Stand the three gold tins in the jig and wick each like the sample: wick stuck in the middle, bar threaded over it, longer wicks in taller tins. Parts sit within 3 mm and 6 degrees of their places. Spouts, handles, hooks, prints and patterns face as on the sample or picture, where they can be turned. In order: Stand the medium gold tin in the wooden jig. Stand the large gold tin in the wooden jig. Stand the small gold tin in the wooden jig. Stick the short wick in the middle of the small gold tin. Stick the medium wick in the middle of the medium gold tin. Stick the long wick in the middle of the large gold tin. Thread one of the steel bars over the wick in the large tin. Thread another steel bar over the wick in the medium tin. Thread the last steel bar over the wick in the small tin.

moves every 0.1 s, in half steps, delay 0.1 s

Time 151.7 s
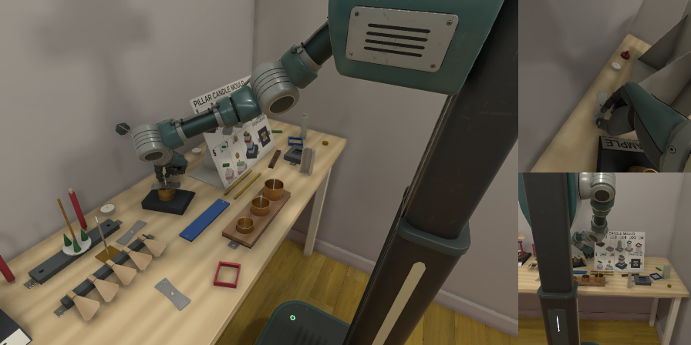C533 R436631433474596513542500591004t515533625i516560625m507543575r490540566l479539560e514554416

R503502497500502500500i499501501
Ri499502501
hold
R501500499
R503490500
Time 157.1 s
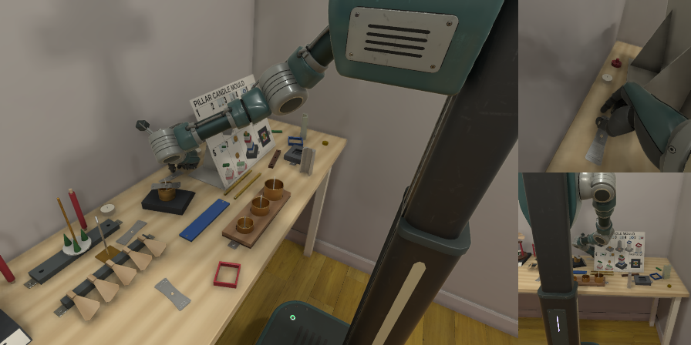C533 R443631447466590528551492586004t516533624i515560626m507543575r490540566l479539560e519556422

R519502485496500493500
R518502487496502493500t496498500
R512502492
R506502495500500497500
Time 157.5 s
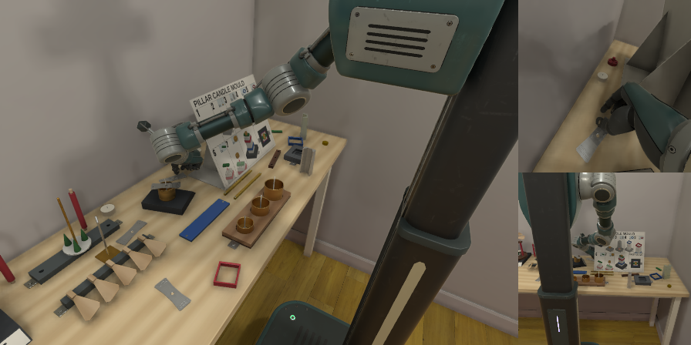C533 R446631445470592526551492586003t516534625i515560626m507543575r490540566l479539560e521557424

hold
hold
R496486496500498500500t496497500
R485466489500496500500
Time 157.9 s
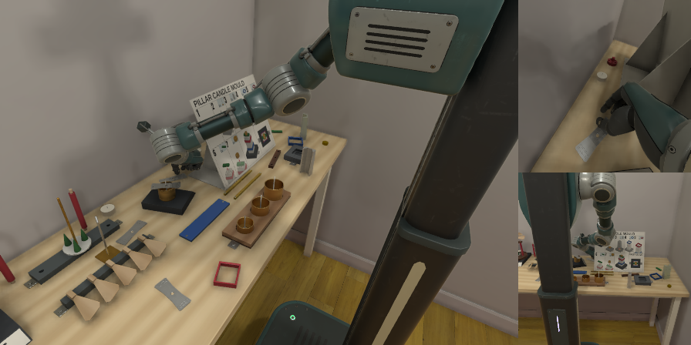C533 R446630444470592526551492586004t513533624i515560626m507543575r490540566l479539560e521557424

R473444473497486503500t500499500
R465432456493476504500t503501500
R464430440493468504500t503502500
R469432431493466504500e499490520
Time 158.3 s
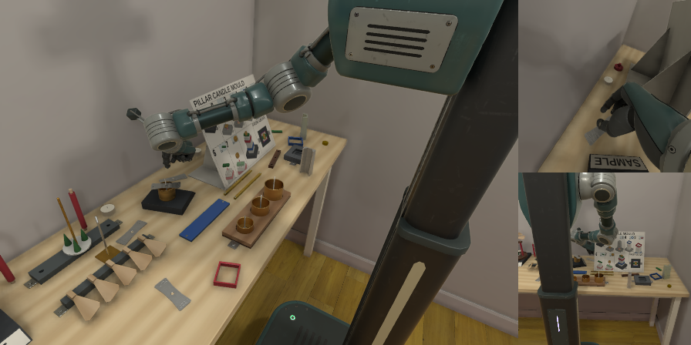C533 R440619438466592519540496592005t514532625i515560626m507543575r490540566l479539560e522556427

R478444417492466500500e497492514
R487454412493466495500e496496504
R497468402492464494500e497500494
R504476398493466493500e495502488
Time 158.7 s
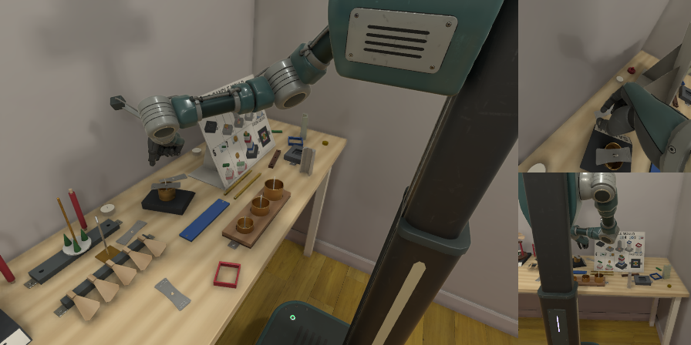C533 R435607417464593502512502599004t515533624i515560626m507543575r490540566l479539560e522555429

R506486397495468491500e490504480
R503494397493470490500e484502471
R500508397493472490500e481502458
R499524398495476488500e477502448
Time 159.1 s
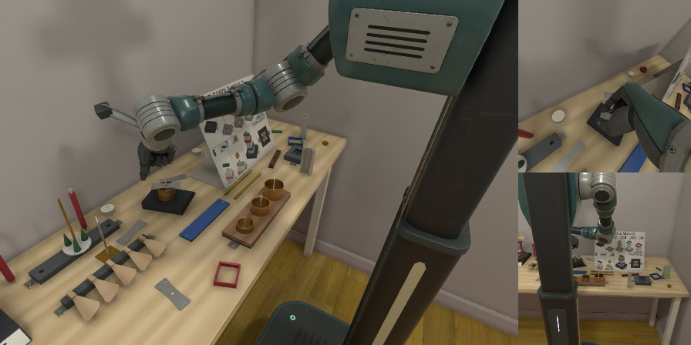C533 R436606397470595492492506600004t515533624i515560626m507543575r490540566l479539560e520555425

R496538404496482487500e467496446
R495546415498486489500e454480453
R497554440499490490500e462478464
R497554467e480492467
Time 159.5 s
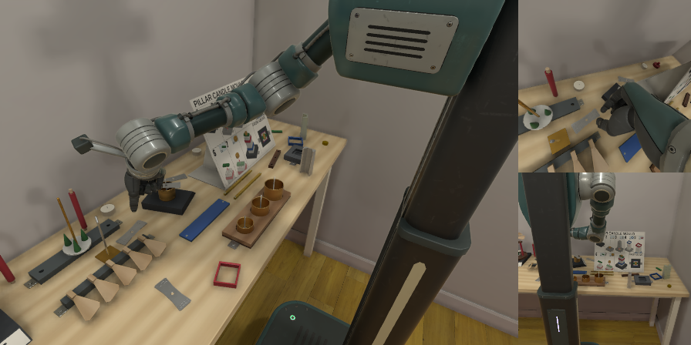C533 R436616377481597487479509597004t515533624i515560626m507543575r490540566l479539560e511553413

R501546486499498499500e495502474
R502532493e502504485
R501516499
hold
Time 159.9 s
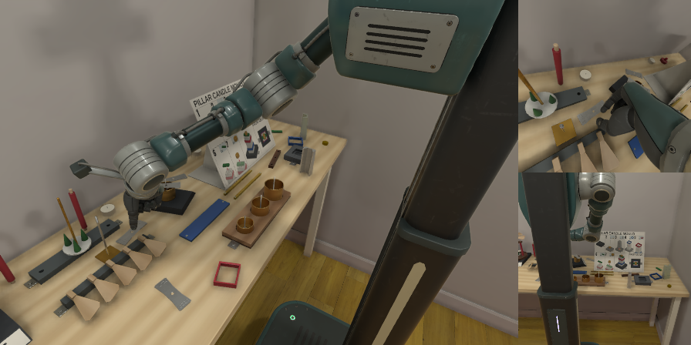C533 R435624375482597486479510597004t515533624i515560626m507543575r490540566l479539560e511553409

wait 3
R503500500
hold
R503498500
hold
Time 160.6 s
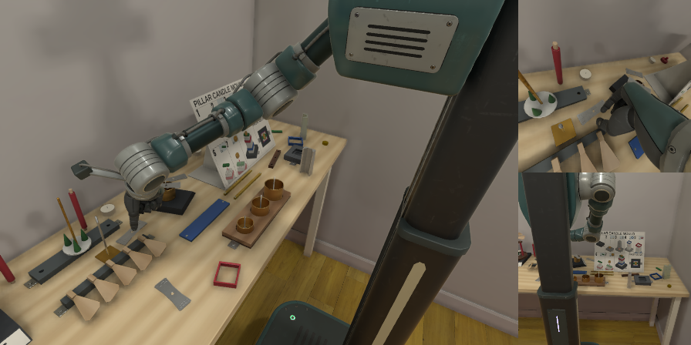C533 R436624375482597486479510597004t515533624i515560626m507543575r490540566l479539560e511553409

hold
hold
R492510497
R482522495
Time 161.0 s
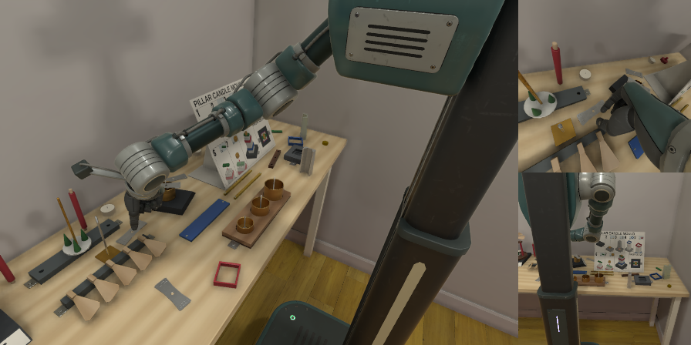C533 R435624375482597486479510597004t515533624i515560626m507543575r490540566l479539560e511553409

R482524495
R487520495
R494516497
R499514499
